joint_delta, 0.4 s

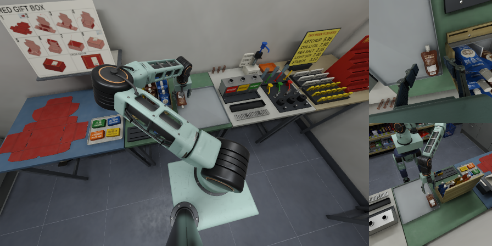R joints -53 71 -72 110 -91 -59 122, 556 22 118, 23 0 -97, -3 100 -1, 80. Torso joints 438. Base. Camera -14 121 758, 49 -10 -87, -20 -98 0

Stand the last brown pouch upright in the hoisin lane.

R527519514474522511535500 T499 B500500500
